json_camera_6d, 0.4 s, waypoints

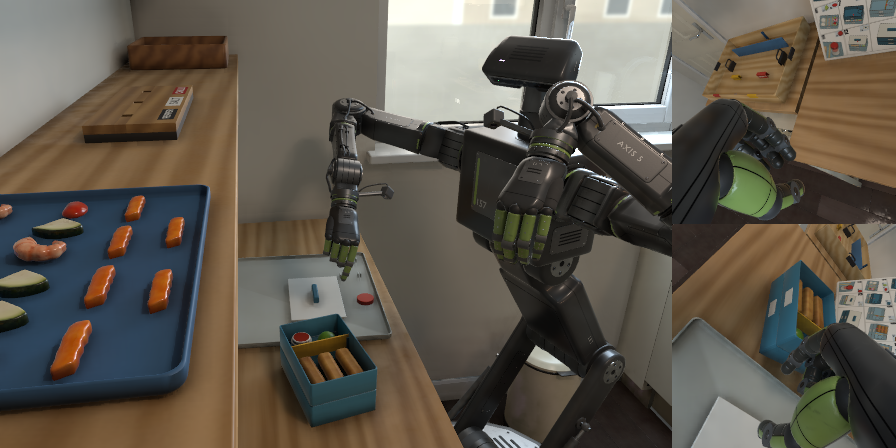R 15 102 1286, -18 92 34, 11 36 -93, 33, tips 15 14 124, 15 80 125, 7 44 74, -10 40 66, -21 40 59. L 261 38 837, 1 92 40, 62 -32 72, 18, tips 15 -30 125, 21 -63 125, 5 -63 125, -12 -63 122, -27 -66 109. Base. Camera 740, 0 -92 -40
{"right": {"position": [0.015, 0.102, 1.286], "rotation": [0.978, 0.131, 0.162, 0.105, 0.360, -0.927], "gripper": 0.033, "thumb": [0.015, 0.014, 0.124], "index": [0.015, 0.080, 0.125], "middle": [0.007, 0.044, 0.074], "ring": [-0.010, 0.040, 0.066], "little": [-0.021, 0.040, 0.059]}, "left": {"position": [0.261, 0.038, 0.837], "rotation": [-0.783, -0.242, 0.573, 0.622, -0.317, 0.716], "gripper": 0.018, "thumb": [0.015, -0.030, 0.125], "index": [0.021, -0.063, 0.125], "middle": [0.005, -0.063, 0.125], "ring": [-0.012, -0.063, 0.122], "little": [-0.027, -0.066, 0.109]}, "base": [0.000, 0.000, 0.000]}

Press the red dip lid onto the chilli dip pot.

{"right": {"position": [0.043, 0.088, 1.350], "rotation": [0.917, 0.016, 0.398, 0.365, 0.366, -0.856], "gripper": 0.033, "thumb": [0.015, 0.014, 0.124], "index": [0.016, 0.080, 0.125], "middle": [0.007, 0.044, 0.074], "ring": [-0.010, 0.040, 0.066], "little": [-0.021, 0.040, 0.060]}, "left": {"position": [0.261, 0.038, 0.838], "rotation": [-0.783, -0.241, 0.573, 0.622, -0.316, 0.717], "gripper": 0.018, "thumb": [0.015, -0.030, 0.125], "index": [0.021, -0.063, 0.125], "middle": [0.005, -0.063, 0.125], "ring": [-0.012, -0.063, 0.122], "little": [-0.027, -0.066, 0.109]}, "base": [0.000, 0.000, 0.000]}
